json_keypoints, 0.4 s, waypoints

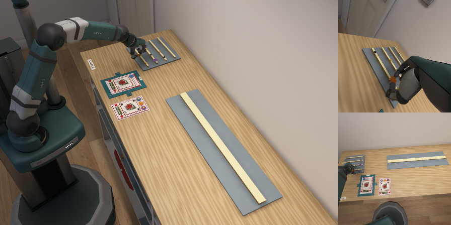R -58 646 48, 0 2 -100, -16 99 2, 9, tips 17 29 107, 18 63 108, 7 44 69. Base. Camera 1040 -139 1063, -51 46 -73, 67 74 0
{"arm": {"points": [-58.1, 643.2, 167.8, -55.9, 631.3, 47.5, -60.6, 660.3, 48.2], "thumb": [17.5, 29.1, 106.8], "index": [17.6, 63.4, 108.1], "middle": [6.5, 43.5, 68.5]}, "base": [0.0, 0.0, 0.000]}

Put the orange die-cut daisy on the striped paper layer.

{"arm": {"points": [-26.7, 553.3, 167.5, -25.3, 541.5, 47.4, -29.0, 568.5, 47.8], "thumb": [17.4, 30.3, 105.9], "index": [17.5, 61.0, 107.1], "middle": [6.5, 43.5, 68.4]}}
